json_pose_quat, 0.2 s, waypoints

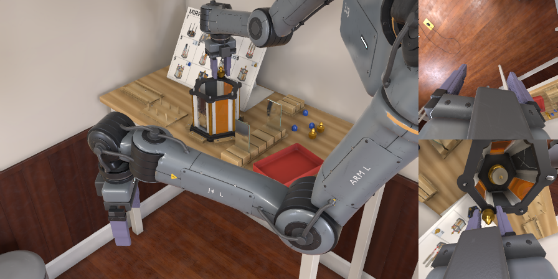R 332 -710 176, 0 0 -100, 91 42 0, 37. L 496 63 247, 0 0 -100, 0 -100 0, 94. Base. Camera 282 712 917, 6 -81 -58, -100 -5 -3
{"right": {"position": [0.332, -0.710, 0.176], "rotation": [0.001, 0.537, 0.843, 0.001], "gripper": 0.037}, "left": {"position": [0.496, 0.063, 0.247], "rotation": [0.000, 1.000, 0.000, 0.000], "gripper": 0.094}, "base": [0.000, 0.000, 0.000]}

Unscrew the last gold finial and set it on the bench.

{"right": {"position": [0.331, -0.710, 0.177], "rotation": [0.000, 0.615, 0.789, -0.001], "gripper": 0.000}}
